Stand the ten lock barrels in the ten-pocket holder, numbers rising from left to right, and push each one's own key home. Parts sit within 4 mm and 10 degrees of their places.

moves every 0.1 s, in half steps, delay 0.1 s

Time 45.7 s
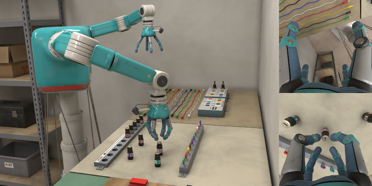C514 R513610513500600500552500585031t500478623i522500623m500522623r478500623e450524494 L512544676500600500513500401126t500573623i573500623m500427623r427500623e474505735

R497562500t500505500i495500500r505500500
R500556500i495500500m500494500r505500500
R498534501t500502499i495500498m500495498r504500498
Rt500509496i486500493m500485493r514500493
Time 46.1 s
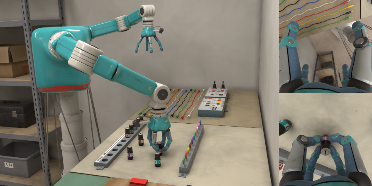C514 R513622513500600500552500585022t500482623i518500623m500517624r482500623e452531495 L512544676500600500513500401126t500573623i573500623m500427623r427500623e474505735

Rt500514493i479500489m500479488r520500489
Rt500516492i478500487m500478487r522500488
hold
Rt500514492i480500488m500480488r520500488
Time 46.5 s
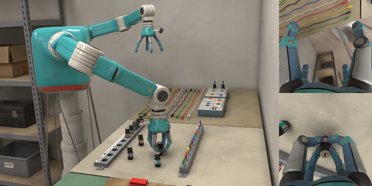C514 R513623513500600500552500585017t500484622i515500622m500514622r485500622e452532495 L512544676500600500513500401126t500573623i573500623m500427623r427500623e474505735

Rt500513493i481500489m500481489r519500489
Ri481500490r518500490
Rt500512494i482500490m500482490
hold
Rr517500491
Ri483500491m500483491
R498482501m500484491r516500491
R498458501t500511494
R495426504500508500500i484500491
